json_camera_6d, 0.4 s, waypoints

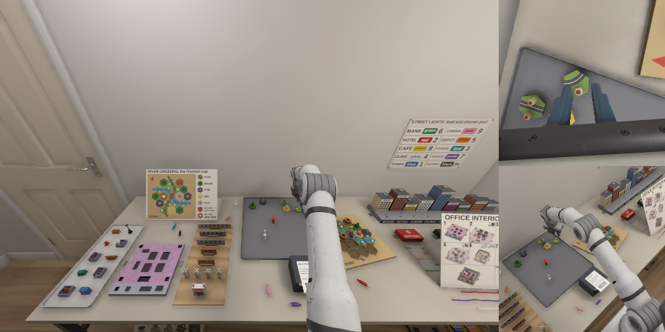R 308 215 1000, 22 79 57, 42 45 -79, 24. Base. Camera 770, 0 -87 -50
{"arm": {"position": [0.308, 0.215, 1.000], "rotation": [0.881, -0.413, 0.229, 0.416, 0.450, -0.790], "gripper": 0.024}, "base": [0.000, 0.000, 0.000]}

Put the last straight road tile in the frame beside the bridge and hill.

{"arm": {"position": [0.240, 0.198, 1.068], "rotation": [0.819, -0.500, 0.282, 0.517, 0.429, -0.741], "gripper": 0.024}, "base": [0.000, 0.000, 0.000]}
